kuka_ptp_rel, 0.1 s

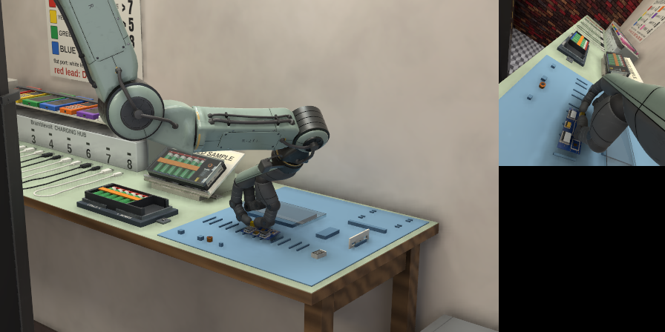R joints -36 12 73 36 -99 -109, 333 325 10, -2 1 -100, -83 56 3, 0, tips 21 43 128, 26 70 132, 8 53 76, -14 51 68. Torso joints 800. Camera 740 -1201 596, -25 93 -28, 96 26 0

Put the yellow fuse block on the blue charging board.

PTP_REL {A1 -0.26, A2 -0.12, A3 0.16, A4 0.05, A5 0.11, A6 0.24}
